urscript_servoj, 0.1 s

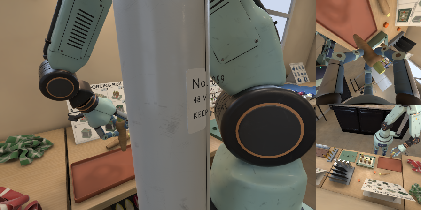R joints -44 18 125 -52 59 147, 335 124 195, 28 -57 -77, 35 -69 64, 32, tips 0 -21 146, 23 12 146, -22 13 146. Torso joints 274. Base. Camera -142 266 449, 80 -50 -34, -53 -84 0
servoj([-0.7609, 0.3154, 2.1900, -0.9151, 1.0323, 2.5640])
rq_move(197)
set_thumb([0.000, -0.021, 0.146])
set_index([0.023, 0.012, 0.146])
set_middle([-0.022, 0.013, 0.146])
set_torso([0.274])
set_base([0.000, 0.000, 0.0000])

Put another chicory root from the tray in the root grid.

servoj([-0.7598, 0.3148, 2.1903, -0.9153, 1.0316, 2.5631])
rq_move(224)
set_index([0.010, 0.011, 0.141])
set_middle([-0.009, 0.012, 0.141])
set_base([0.004, -0.028, 0.0001])
